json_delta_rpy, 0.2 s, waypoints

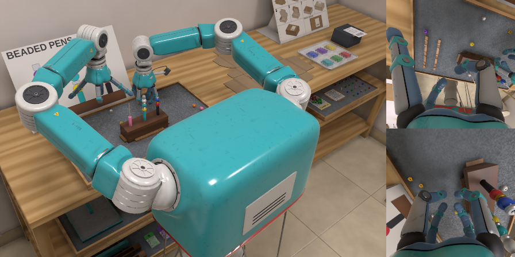R 530 -73 99, 0 -1 -100, -46 89 -1, 23, tips 0 -19 123, 19 0 123, 0 18 123, -18 0 123. L 509 111 198, -1 -1 -100, 84 -55 0, 24, tips 0 18 111, 95 0 110, 0 -19 111, -96 0 109. Base. Camera -418 564 930, 56 -52 -65, -65 -76 6

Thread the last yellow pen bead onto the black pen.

{"right": {"position": {"x": 3.8, "y": 47.0, "z": -15.6}, "rotation": {"roll": 0.5, "pitch": 0.0, "yaw": 6.0}, "thumb": {"thumb_x": 0.0, "thumb_y": 0.1, "thumb_z": -0.3}, "index": {"index_x": -0.3, "index_y": 0.0, "index_z": 0.2}, "middle": {"middle_x": 0.0, "middle_y": 0.4, "middle_z": 0.6}, "ring": {"ring_x": -0.5, "ring_y": 0.0, "ring_z": 0.3}}, "left": {"position": {"x": 10.8, "y": 46.5, "z": -13.6}, "rotation": {"roll": 0.2, "pitch": 0.1, "yaw": 0.0}, "grip": 0.18, "thumb": {"thumb_x": 0.0, "thumb_y": -0.3, "thumb_z": -0.1}, "index": {"index_x": 1.9, "index_y": 0.0, "index_z": -1.8}, "middle": {"middle_x": 0.0, "middle_y": 0.7, "middle_z": -0.1}, "ring": {"ring_x": -0.1, "ring_y": 0.0, "ring_z": 0.2}}, "base": {"forward": -0.2, "left": 0.0, "turn_left": 0.0}}
